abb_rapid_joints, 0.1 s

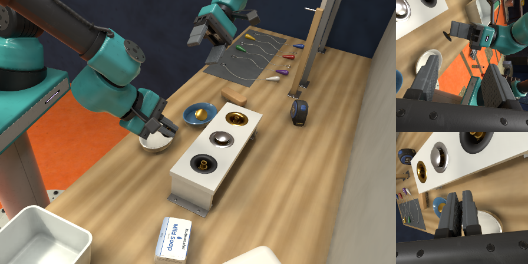R joints -8 32 106 71 0 140, 656 -128 130, 66 35 -66, -25 -73 -64, 7. L joints -11 44 66 42 77 136, 688 38 257, -15 -85 -50, -63 -31 71, 60. Camera 827 -682 612, -14 75 -64, 97 25 8
T_ROB_R: MoveAbsJ [-8.0,31.9,105.7,71.3,0.4,139.5], vmax, fine, tool0;
T_ROB_R: g_MoveTo 6.6;
T_ROB_L: MoveAbsJ [-10.6,43.7,66.3,41.5,76.6,135.6], vmax, fine, tool0;
T_ROB_L: g_MoveTo 60.4;

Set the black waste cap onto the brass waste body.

T_ROB_R: MoveAbsJ [-8.0,31.7,104.9,65.6,5.3,152.6], vmax, fine, tool0;
T_ROB_R: g_MoveTo 0.0;
